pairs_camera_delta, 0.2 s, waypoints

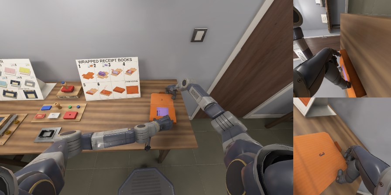R 186 -10 861, -5 71 71, -44 -65 62, 28, tips 16 17 106, 16 78 108, 6 44 74, -10 40 66, -21 39 60. L 109 147 678, 9 -18 98, -100 -6 8, 68, tips 12 10 122, 15 -103 124, 6 -44 74, -10 -40 66, -21 -39 60. Base. Head -4 50. Camera 651, 0 -64 -77

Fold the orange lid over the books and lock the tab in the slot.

R: position x=+1 y=-3 z=-5 rotation rx=-0.3 ry=+0.1 rz=+0.0 thumb thumb_x=+0 thumb_y=+0 thumb_z=+0 index index_x=+0 index_y=-1 index_z=+0 middle middle_x=+0 middle_y=+0 middle_z=+0 ring ring_x=+0 ring_y=+1 ring_z=+0 little little_x=+0 little_y=+0 little_z=+0 | L: position x=-2 y=+7 z=+8 rotation rx=-0.7 ry=-1.5 rz=+0.7 grip=-15 thumb thumb_x=+8 thumb_y=-2 thumb_z=+1 index index_x=+9 index_y=+12 index_z=+3 middle middle_x=+0 middle_y=+0 middle_z=+0 ring ring_x=+0 ring_y=+0 ring_z=+0 little little_x=+0 little_y=+0 little_z=+0
